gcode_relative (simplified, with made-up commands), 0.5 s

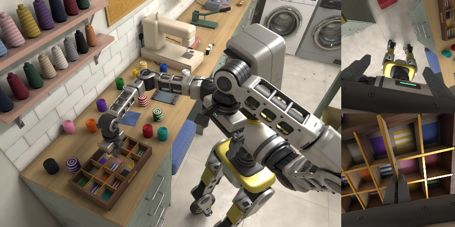R 488 -287 95, 0 0 -100, -85 -53 0, 3. L 267 83 482, 0 0 -100, 0 -100 0, 110. Base. Camera 582 379 993, -34 -61 -71, -88 48 1

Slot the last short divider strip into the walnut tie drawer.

T1 G91 G1 X0.7 Y-1.1 Z-11.7 A0.5 B0.3 C-0.1 S0.1
